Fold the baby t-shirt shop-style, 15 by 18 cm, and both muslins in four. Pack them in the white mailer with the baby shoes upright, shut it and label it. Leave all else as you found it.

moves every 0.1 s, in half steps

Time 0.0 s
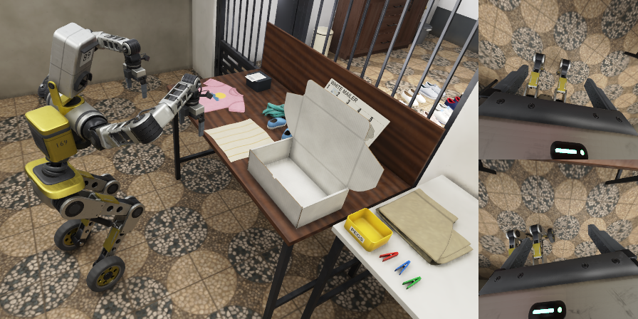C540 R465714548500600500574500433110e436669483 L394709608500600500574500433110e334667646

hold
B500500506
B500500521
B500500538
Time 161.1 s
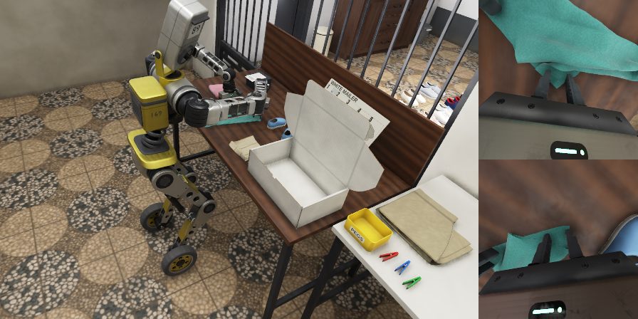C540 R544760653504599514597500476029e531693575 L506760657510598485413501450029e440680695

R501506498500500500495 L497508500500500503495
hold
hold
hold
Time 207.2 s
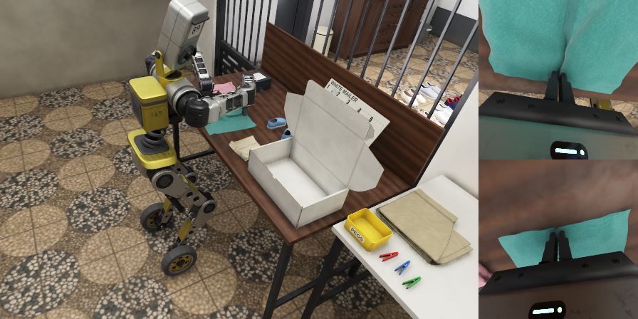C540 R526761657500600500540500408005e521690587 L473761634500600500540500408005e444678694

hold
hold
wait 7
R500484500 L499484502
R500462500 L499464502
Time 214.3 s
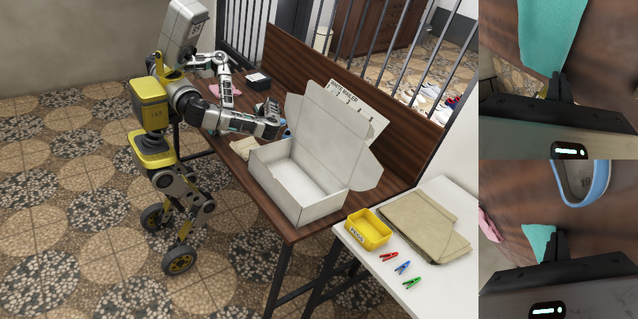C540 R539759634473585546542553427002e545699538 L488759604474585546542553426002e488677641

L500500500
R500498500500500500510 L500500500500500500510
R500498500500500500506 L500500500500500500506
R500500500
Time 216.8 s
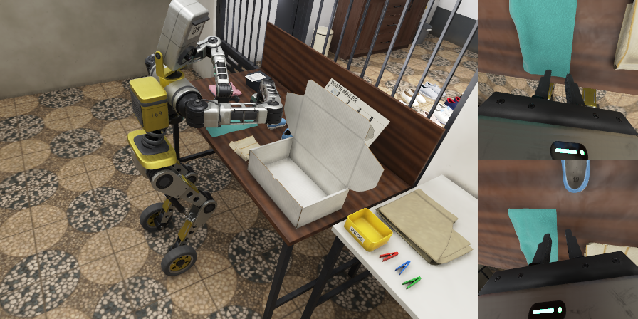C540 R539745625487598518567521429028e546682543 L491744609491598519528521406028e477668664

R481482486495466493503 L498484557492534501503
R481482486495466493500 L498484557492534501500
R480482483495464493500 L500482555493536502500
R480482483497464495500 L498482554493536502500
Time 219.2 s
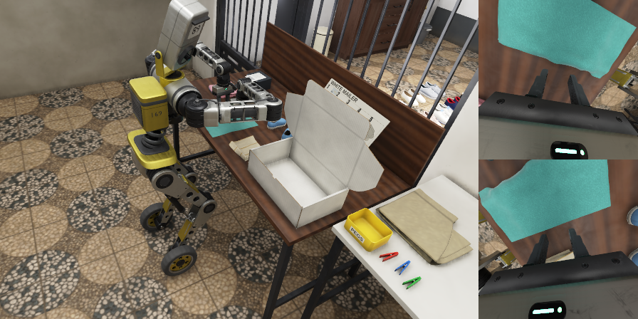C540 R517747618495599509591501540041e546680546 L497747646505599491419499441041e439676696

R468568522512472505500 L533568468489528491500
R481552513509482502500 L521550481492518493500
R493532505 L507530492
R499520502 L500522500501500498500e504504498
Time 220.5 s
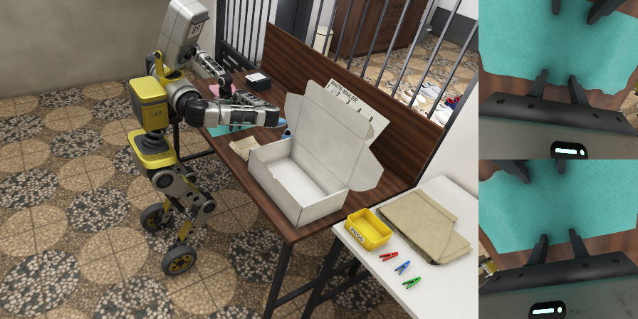C540 R513760620492599513587500550041e545690548 L501760642508599487413500450039e444684694

hold
hold
L497506500
R502504501500500500495 L497506500500500500494
hold
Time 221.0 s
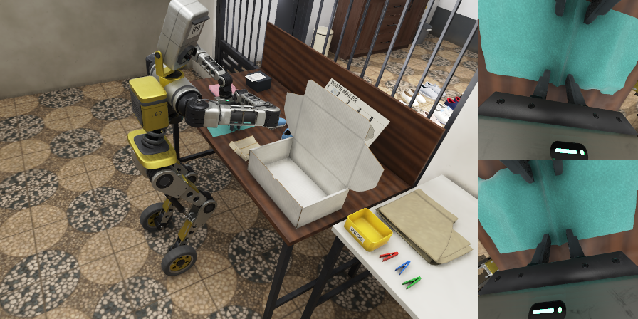C540 R513760620492599514587500550031e545690548 L501760642509599487413501450031e444684694

hold
R500504500500500500494 L497506500499500502495
hold
hold
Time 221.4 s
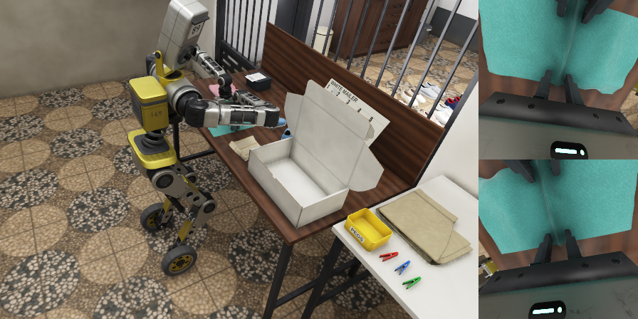C540 R513760620492599514587500550025e545690548 L501760642509599486413501450026e444684694

R500504500500500500495 L497506500500500503494
hold
hold
R500504500500500500495 L497506500499500502495
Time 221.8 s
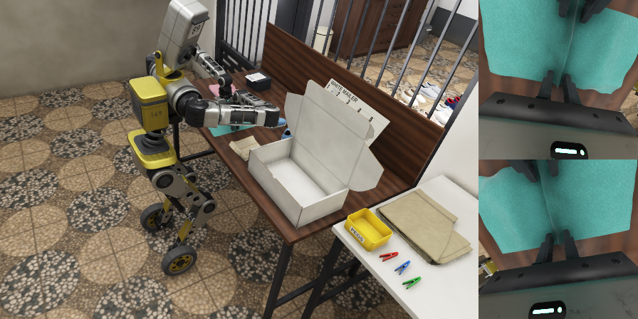C540 R513760620493599514586500550021e545690548 L501760642508599487413501450020e444684694

hold
hold
R500504500499500502494 L498506499500500500494
hold
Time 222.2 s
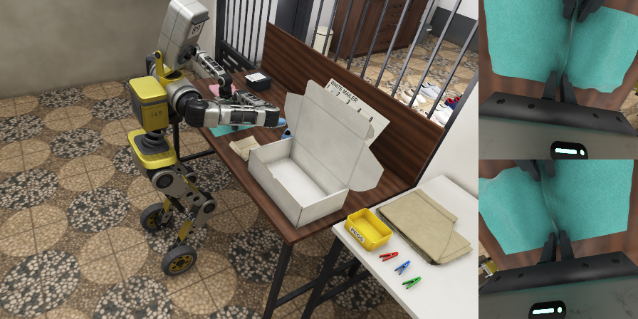C540 R513760620492599514586500550010e545690548 L501760642508599486413501450010e444684694

L497506500
R501504498500500500497 L497506500500498503497
hold
R500504500500500500503 L500506500499500502503
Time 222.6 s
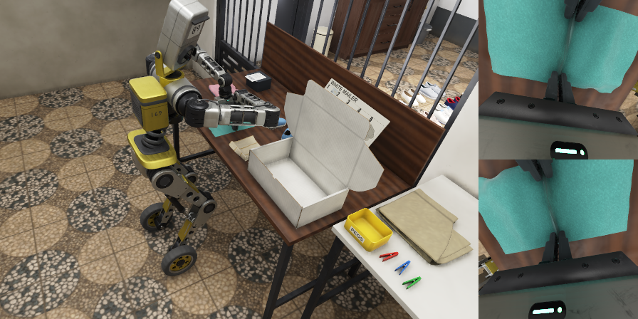C540 R513760620492599513586500550005e545690548 L501760642508599487414501450005e444684694

R500504500500500500495 L499506502499500502495
hold
hold
hold
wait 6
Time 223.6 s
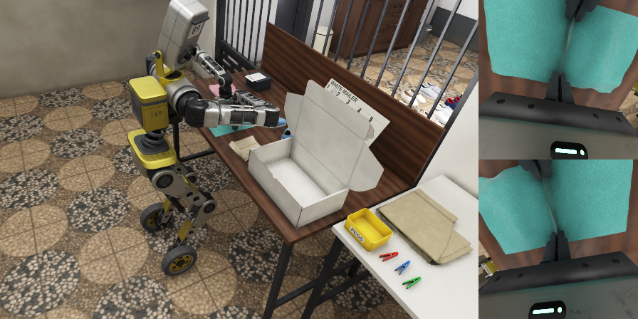C540 R513760620492599514586500550003e545690548 L501760642508599486413500450003e444684694

R501484498 L499486502
R501464498 L499466502
R501452498 L500454500
R501452498 L500452500
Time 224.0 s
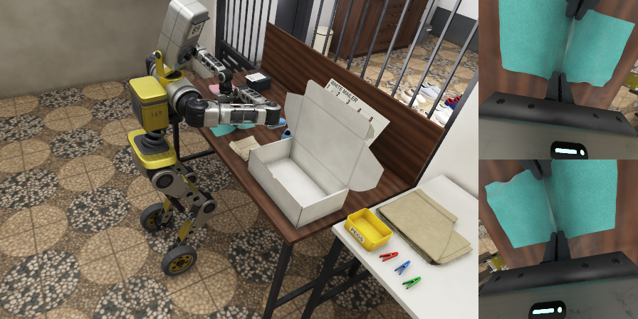C540 R513754620492599514586500550002e545687547 L501754642508599486413500450003e443681695

R504454501e503470497 L504454501
R507456504e500470500 L507454504e497472500
R509454505 L509456505
R509456505 L509456505
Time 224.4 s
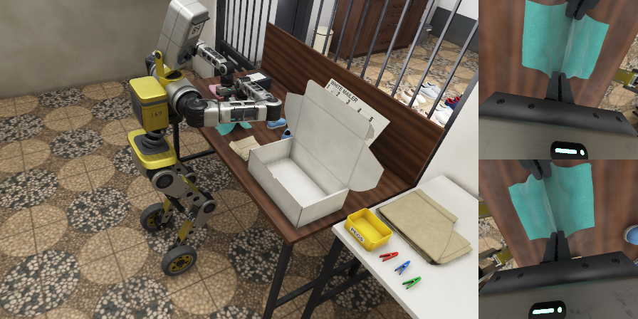C540 R515744621492599514586500550002e546681547 L502744643508599486414500450003e442676695

R509458505 L509456505
R509456505 L509456505
R509456505 L509456505
R509456505 L509456505
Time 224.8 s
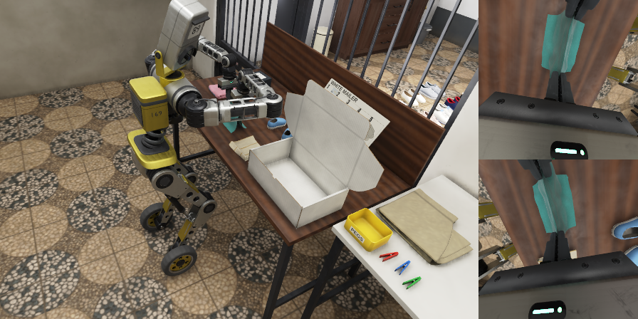C540 R517733622492599514586500550002e546677547 L504733644508599486414500450003e442672694

R509456505 L509456505
R507458504 L509460505
R505476504 L505476504
R502492501 L502492501
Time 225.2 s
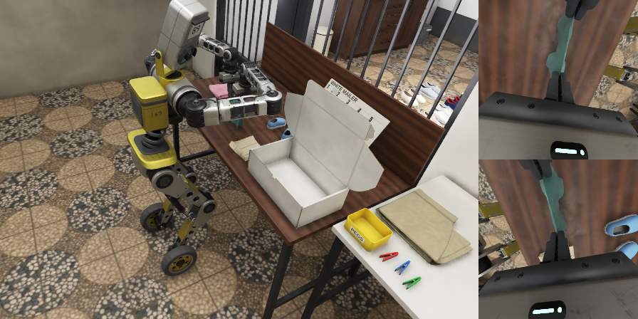C540 R518726623492599513586500550002e545673547 L505726645508599486413500450003e442669694

R500500500
hold
hold
hold
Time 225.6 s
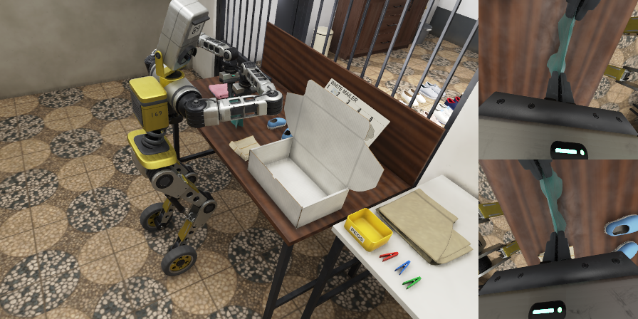C540 R518726623492599513586500550002e545673547 L505726645508599486414500450003e442669694

hold
hold
hold
hold
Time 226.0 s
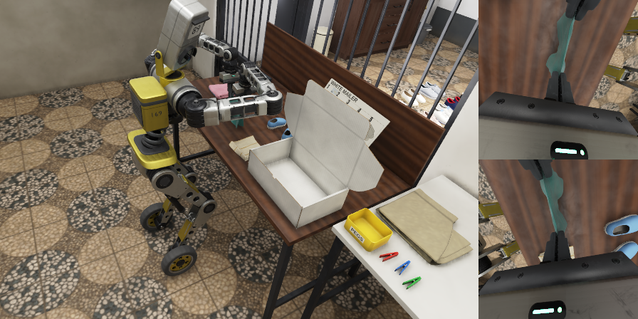C540 R518726623492599513586500550002e545673547 L505726645508599486414500450003e442669694

hold
hold
hold
hold
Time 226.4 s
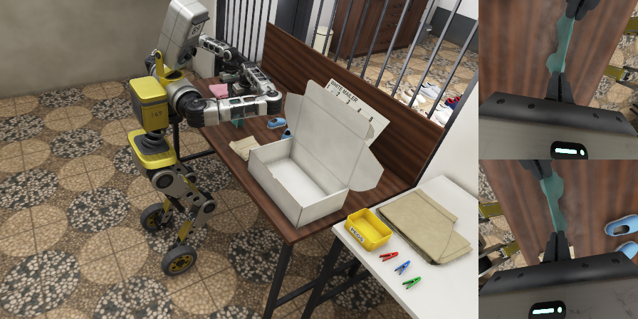C540 R518726623492599513586500550002e545673547 L505726645508599486414500450003e442669694

hold
hold
hold
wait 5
R516500509 L515500510e505494497
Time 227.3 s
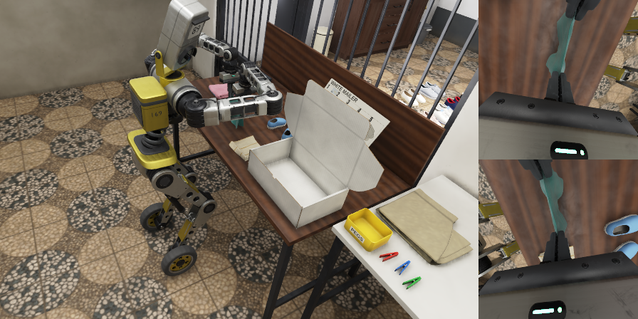C540 R518726623492599513586500550002e545673547 L505726645508599486414500450003e442669694

R532498518 L531498519
R540500521e498498509 L538498520
R539498523e497498513 L537500521
R537498521e497500513 L537498521
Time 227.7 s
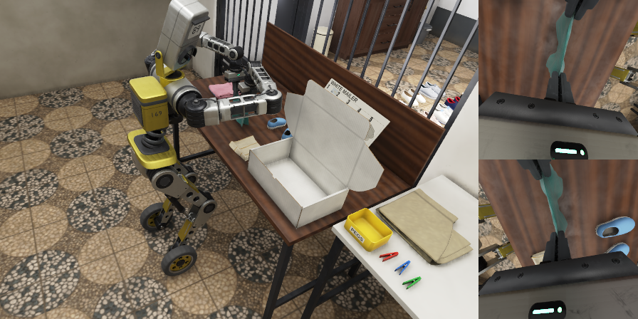C540 R525726626492599513586500550002e545673549 L512726649507599486414499450003e446669692

R537498521e496500517 L537498521
R537498521e495498515 L538498520
R537498521 L539498523
R537498521 L537498521
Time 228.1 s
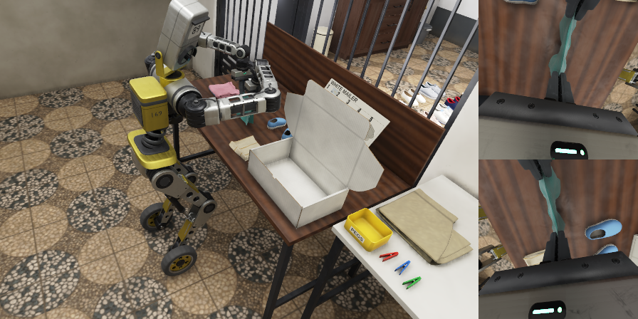C540 R534725632492599513586500550002e544673553 L521725654507599486413499450003e451669690

R534500519 L534500519
R521510510 L519512511
R503524503 L503524503
R496530499 L494530498
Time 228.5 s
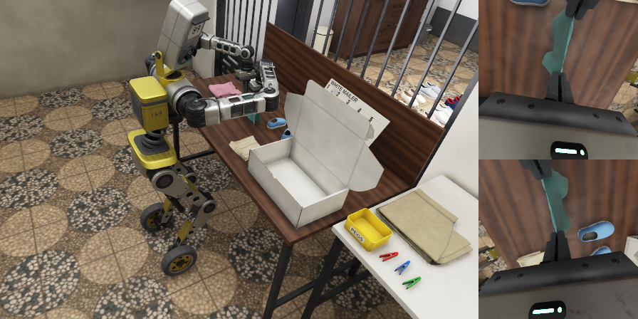C540 R538728634492599513586500550002e543675555 L526728656507599486413500450003e454671688

R493530496 L493530496501500498500
R490526494502500494500 L490526494502500494500
R485522490506500490500 L485522490505500488500e480496511
R481520489509500487500 L481520489506500487500e475494513
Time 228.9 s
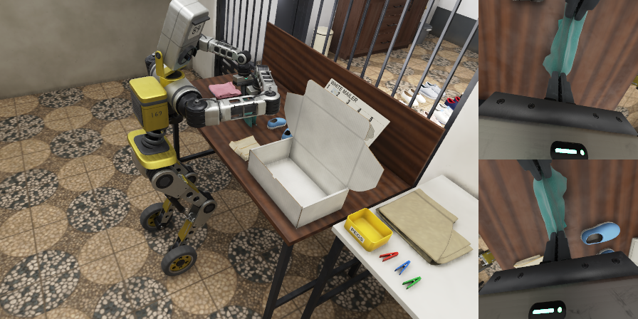C540 R536733633496599516586495550002e544677553 L523734655512599488414505450003e451673690

R481522489509500487500 L481520489509500487500e475500513
R482522490506500487500 L481522491508500488500
R481522489506500487500 L482520490508500488500
R479522487509500487500 L481522489509500487500
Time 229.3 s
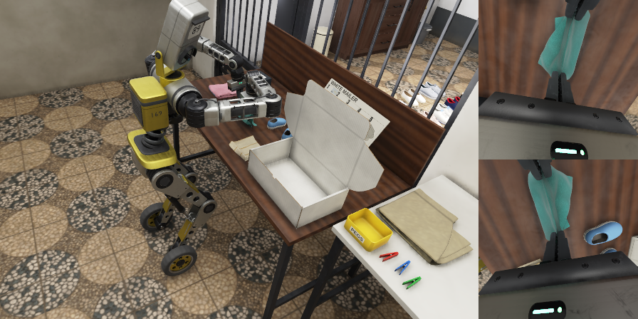C540 R532738631506597521585484550002e545678549 L519738653522597494415516451003e446673693

R478524486509500487500 L476526488507500485500
R476524488507500485500 L476526488507500485500
R476526488507500485500e500502500 L476526488507500485500
R478526486507500485500e500500500 L476524488509500487500
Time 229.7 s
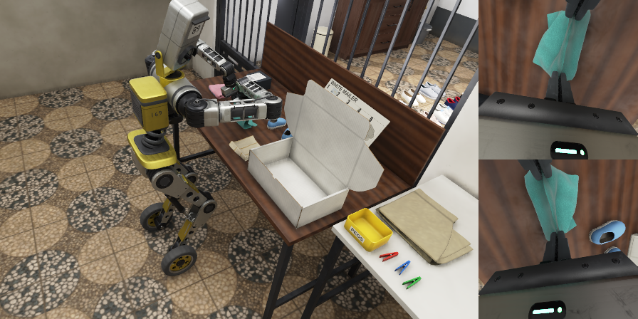C540 R527744628517595528583471548002e546679547 L514744650532595500417529452003e442676695

R478526486507500485500 L476524488509500487500
R476524488507500485500 L476526488509500487500
R476524488509500487500 L475524486507500485500
R475526486509500487500 L475524486509500484500
